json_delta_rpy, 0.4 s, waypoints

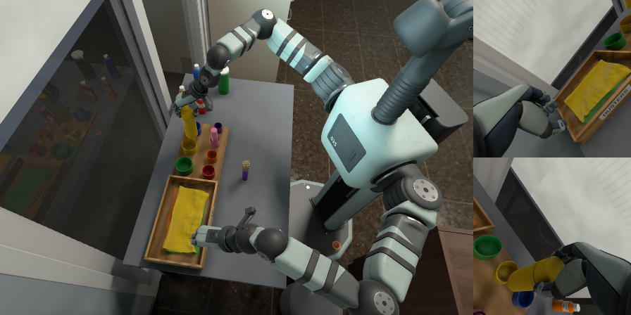R 551 -342 201, -1 -1 -100, 95 -31 -1, 43, tips 13 11 104, 17 66 105, 3 67 105, -11 60 102. L 594 112 179, 12 -8 -99, -87 47 -14, 24, tips 12 -21 104, 17 -58 105, 3 -58 105, -10 -58 102. Base. Camera 576 306 971, -16 -47 -87, -95 30 1

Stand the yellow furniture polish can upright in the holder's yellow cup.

{"right": {"position": {"x": 22.7, "y": 24.8, "z": -20.3}, "rotation": {"roll": 0.6, "pitch": 0.2, "yaw": 0.6}, "grip": 0.35, "thumb": {"thumb_x": 1.2, "thumb_y": 23.0, "thumb_z": -4.9}, "index": {"index_x": -0.5, "index_y": -14.5, "index_z": -2.8}, "middle": {"middle_x": -0.1, "middle_y": -9.5, "middle_z": -2.0}, "ring": {"ring_x": 0.0, "ring_y": -0.2, "ring_z": 0.0}}, "left": {"position": {"x": -0.6, "y": -0.5, "z": 0.4}, "rotation": {"roll": -0.1, "pitch": 0.0, "yaw": 0.0}, "grip": 0.31, "thumb": {"thumb_x": 0.5, "thumb_y": 0.7, "thumb_z": 0.6}, "index": {"index_x": 0.8, "index_y": -1.0, "index_z": -0.1}, "middle": {"middle_x": 0.0, "middle_y": -0.8, "middle_z": 0.6}, "ring": {"ring_x": 0.0, "ring_y": 0.5, "ring_z": -0.5}}, "base": {"forward": 0.4, "left": 0.1, "turn_left": 0.0}}
